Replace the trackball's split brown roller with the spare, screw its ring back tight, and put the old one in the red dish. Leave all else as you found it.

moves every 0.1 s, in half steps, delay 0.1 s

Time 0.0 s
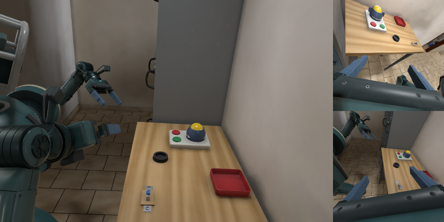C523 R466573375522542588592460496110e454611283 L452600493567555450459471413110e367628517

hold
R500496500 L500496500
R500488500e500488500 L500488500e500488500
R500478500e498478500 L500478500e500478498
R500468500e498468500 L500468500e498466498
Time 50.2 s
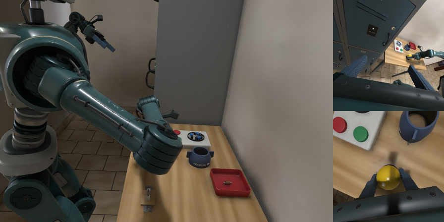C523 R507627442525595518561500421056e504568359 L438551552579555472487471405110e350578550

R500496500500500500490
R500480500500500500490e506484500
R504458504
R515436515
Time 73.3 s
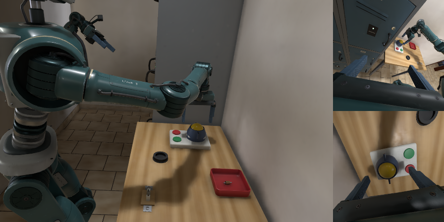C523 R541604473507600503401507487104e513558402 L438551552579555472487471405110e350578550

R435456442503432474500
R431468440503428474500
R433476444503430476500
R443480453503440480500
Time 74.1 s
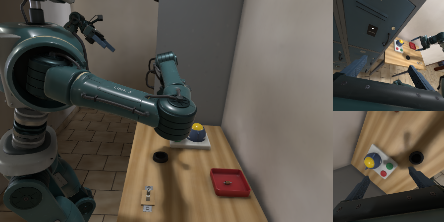C523 R520593456526594521441533426104e512555371 L438551552579555472487471405110e350578550

hold
R500500500
hold
hold
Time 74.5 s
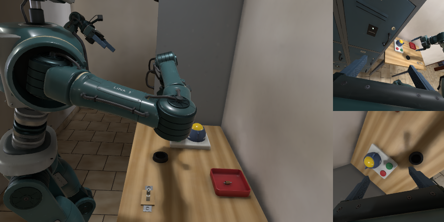C523 R520593456525594521441533426104e512555371 L438551552579555472487471405110e350578550

hold
hold
hold
hold
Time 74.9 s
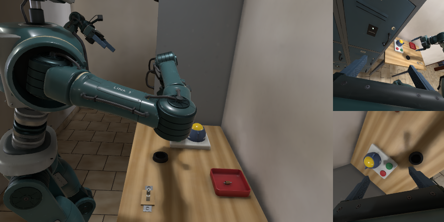C523 R520593456525594521441532426104e512555371 L438551552579555472487471405110e350578550

hold
hold
hold
hold
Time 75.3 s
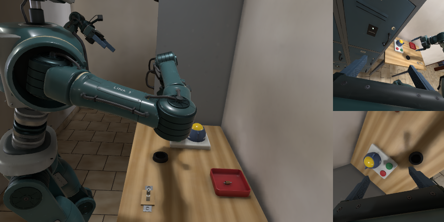C523 R520593456525594521441532426104e512555371 L438551552579555472487471405110e350578550

done
